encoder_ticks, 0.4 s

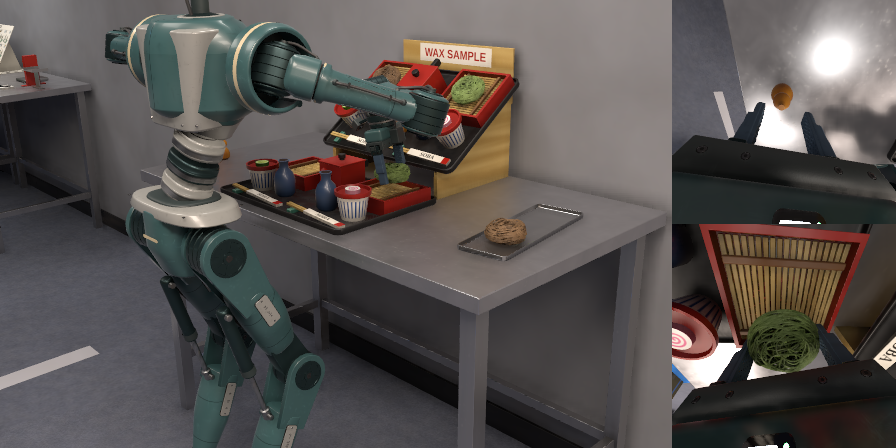R joints 66 41 -79 112 -117 101 -38, 416 -184 82, 6 -20 -98, 96 27 1, 80. L joints 77 84 -87 88 89 -79 -10, 398 533 109, 0 0 -100, -26 -97 0, 52. Torso joints 429. Base. Camera -889 -1487 606, 61 72 -33, 75 -66 -3
2794,2513,1145,3319,720,3192,1619,80,2921,3004,1055,3052,3059,1146,1929,52,429,0,0,2048

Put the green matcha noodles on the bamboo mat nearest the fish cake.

2790,2452,1136,3291,711,3202,1660,79,2920,3007,1056,3049,3056,1148,1921,52,429,0,0,2048
